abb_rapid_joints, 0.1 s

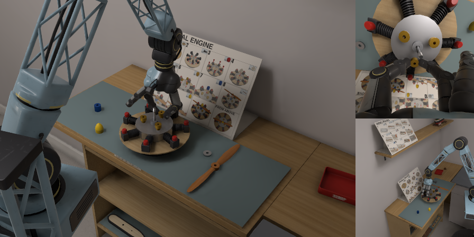R joints 36 26 22 120 -9 36 -87, 589 -146 1014, 2 7 -100, 20 98 7, 16, tips 0 -21 175, 30 113 167, 0 18 177, -30 113 167. Torso joints 560. Base. Camera -526 -553 1844, 77 24 -59, 31 -95 1
MoveAbsJ [35.9,25.6,22.0,120.0,-9.1,36.3,-87.0], vmax, fine, tool0;
g_MoveTo 16.0;
Set_thumb [0.0,-21.3,174.9];
Set_index [30.3,112.8,166.8];
Set_middle [0.0,18.0,176.8];
Set_ring [-30.3,113.1,166.7];
Set_torso [560.2];
Set_base [0.0,0.0,0.0];

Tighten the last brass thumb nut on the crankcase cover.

MoveAbsJ [30.8,24.7,15.8,120.1,-4.4,36.2,-66.8], vmax, fine, tool0;
g_MoveTo 1.2;
Set_thumb [0.0,-14.3,172.9];
Set_index [30.3,105.8,171.8];
Set_middle [0.0,6.9,172.6];
Set_ring [-30.3,108.1,170.7];
